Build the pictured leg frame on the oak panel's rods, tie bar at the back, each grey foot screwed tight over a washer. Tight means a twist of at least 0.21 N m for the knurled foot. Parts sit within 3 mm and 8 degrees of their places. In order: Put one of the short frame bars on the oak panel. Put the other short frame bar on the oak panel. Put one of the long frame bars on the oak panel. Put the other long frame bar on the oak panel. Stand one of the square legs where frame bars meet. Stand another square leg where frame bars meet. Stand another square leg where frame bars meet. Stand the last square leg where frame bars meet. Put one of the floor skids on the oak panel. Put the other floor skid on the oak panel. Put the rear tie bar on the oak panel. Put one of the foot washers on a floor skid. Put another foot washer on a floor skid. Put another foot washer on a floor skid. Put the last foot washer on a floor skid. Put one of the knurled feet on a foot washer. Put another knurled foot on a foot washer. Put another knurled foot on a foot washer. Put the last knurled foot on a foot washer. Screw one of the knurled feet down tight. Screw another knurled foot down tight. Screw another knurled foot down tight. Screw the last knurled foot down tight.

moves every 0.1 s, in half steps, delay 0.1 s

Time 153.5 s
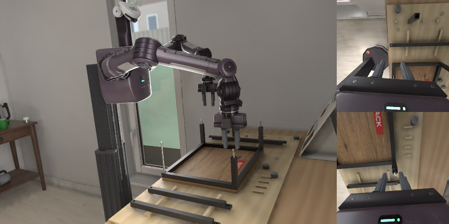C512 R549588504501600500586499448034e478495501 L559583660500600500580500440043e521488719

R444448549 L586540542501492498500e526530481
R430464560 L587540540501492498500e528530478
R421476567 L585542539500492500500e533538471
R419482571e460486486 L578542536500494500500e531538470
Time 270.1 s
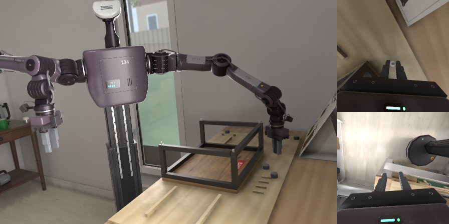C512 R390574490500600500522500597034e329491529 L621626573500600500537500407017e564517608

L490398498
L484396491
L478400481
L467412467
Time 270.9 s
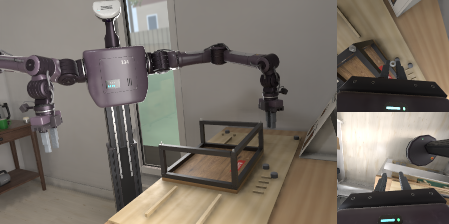C512 R390574490500600500522500597034e329491529 L606592558500600500537500407017e565507617

L423486423
L423492423e498488451
L425492424e497486446
L426492422e494482442
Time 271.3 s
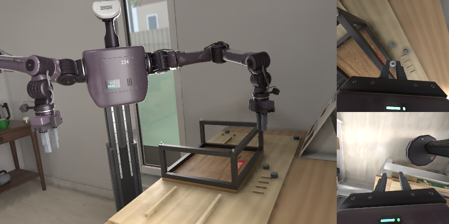C512 R390574490500600500522500597034e329491529 L590590540500600500537500407017e564505608

L423494423e490480436
L425492424e486484430
L425494424e483490428
L425496424e477490426
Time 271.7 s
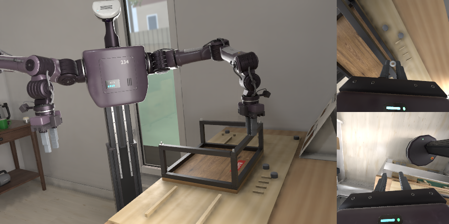C512 R390574490500600500522500597034e329491529 L574589523500600500537500407017e562501594

L426496426e470482422
L434498432e467484428
L442500440
L453506454
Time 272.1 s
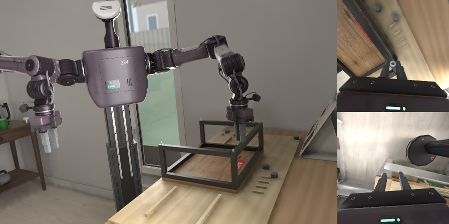C512 R389574490500600500522500597034e329491529 L559589507500600500537500407017e555498579

L463508465
L475510478
L486508487
L493506497
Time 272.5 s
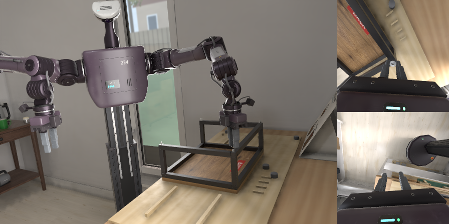C512 R389574490500600500522500597034e329491529 L553591501500600500537500407017e552500572

hold
hold
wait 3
L501498503
L503500503
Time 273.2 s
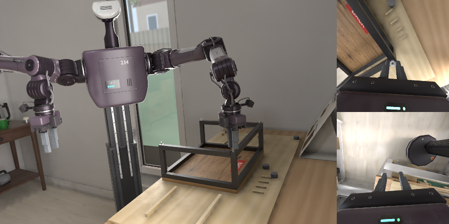C512 R389574490500600500522500597034e329491529 L553591501500600500537500407017e552500572

hold
hold
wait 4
L498498504
L497498503
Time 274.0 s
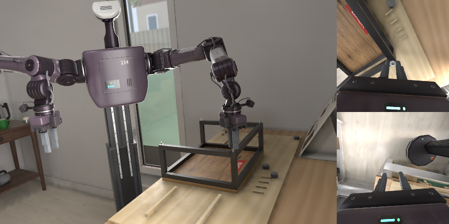C512 R389574490500600500522500597034e329491529 L553592501500600500537500407017e552500572

L497500503
L498504504
L499506502
L499506502
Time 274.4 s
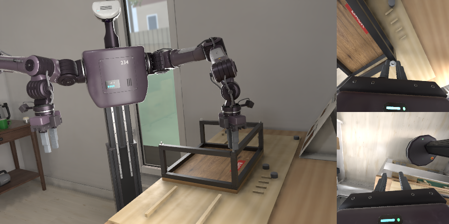C512 R389574490500600500522500597034e329491529 L553592501500600500537500407017e552501572

L498504504
hold
hold
hold
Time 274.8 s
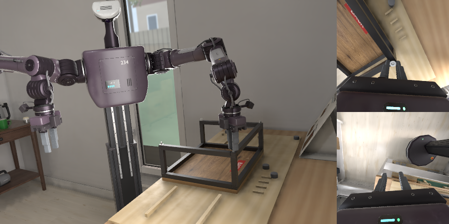C512 R389574490500600500522500597034e329491529 L553593501500600500537500407017e552501572

hold
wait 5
L498502504
L498508504
L497510503
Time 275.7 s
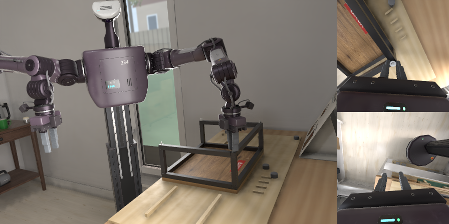C512 R389574490500600500522500597034e329491529 L553594501500600500537500407017e552501572

L497510503
hold
hold
hold
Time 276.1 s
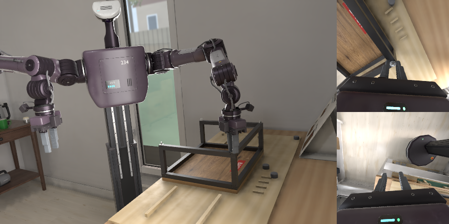C512 R390574490500600500522500597034e329491529 L553595501500600500537500407017e552502572

L498498504500500500511
hold
hold
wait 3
L504494506500502500500
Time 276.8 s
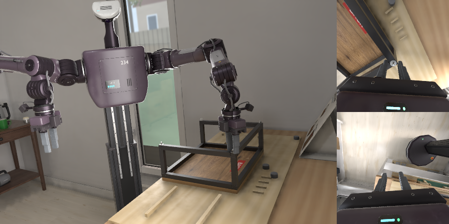C512 R389574490500600500522500597034e328491529 L552595501500600500537500407028e552502572

L512484512500506500500
L522478523499512502518
L533476537500520500500
L547480550500526500500
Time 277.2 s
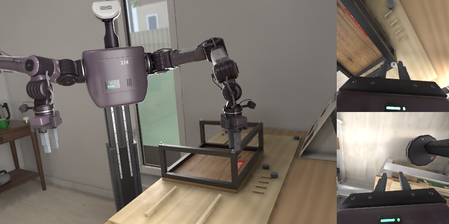C512 R389574490500600500522500597034e329491529 L556592504500600500530500405028e554500577

L562484562500534500500
L571490570500540500500
L576498575500540500500e521494556
L575504576500540500500e516494551
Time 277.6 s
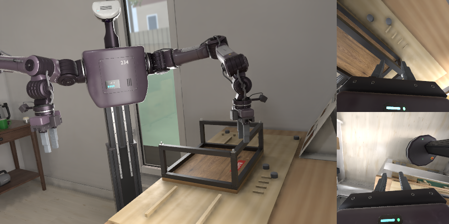C512 R389574490500600500522500597034e329491529 L570589518500600500503500400046e560498590

L574506574500542500500
L570512572500540500500
L567518569500538500500
L561528563501536498500e508522530
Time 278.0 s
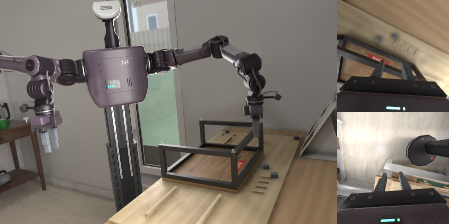C512 R390574490500600500522500597034e329491529 L587592534499600500473499404046e563499601

L554536554501530498500e506526516
L542546543500524500500e504528506
L528550530500518500500e503528499
L519554522501512498500e503530493
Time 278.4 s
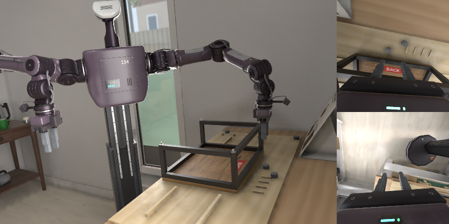C512 R390574490500600500522500597034e329491529 L598601544499600500453500412046e564505605

L511556514499506497500
L505560509498504499500
L502560505
L498556504
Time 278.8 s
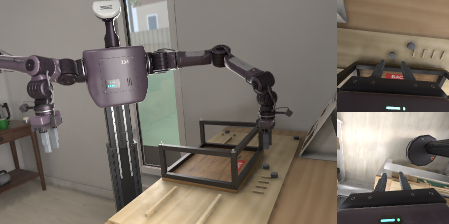C512 R390574490500600500522500597034e329491529 L601615547500600500448500414046e564511602

L498548504e496530480
L499538502
L497530501
L497518501
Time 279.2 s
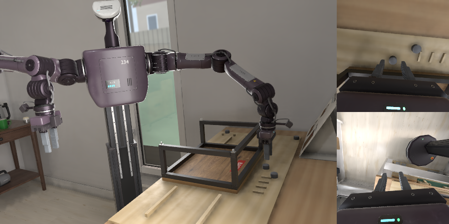C512 R390574490500600500522500597034e329491529 L601625547500600500448500414046e563516599

L497506503
hold
hold
hold
